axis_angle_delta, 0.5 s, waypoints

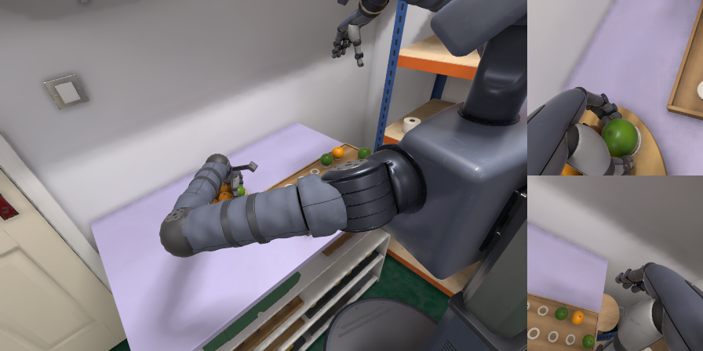R 500 -60 453, 0 0 -100, 100 0 0, 96, tips 15 -12 123, 21 106 124, 4 106 125, -13 107 122, -28 104 102. L 571 333 47, 0 0 -100, -91 42 0, 49, tips 15 -14 124, 24 -78 126, 6 -78 126, -10 -43 56, -22 -42 51. Base. Camera -197 464 706, 75 -23 -62, -38 -92 -11

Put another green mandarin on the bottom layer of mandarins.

right position: 0.0 0.0 0.0
left position: -1.8 -1.6 3.2; rotation: 0.09 1.00 -0.04 0.8; gripper: 5.6; thumb: 0.0 0.4 0.0; index: 0.0 -0.5 0.0; middle: 0.0 -0.5 0.0; ring: 0.0 0.2 0.8; little: 0.0 0.2 0.5
base: 0.0 0.0 0.0
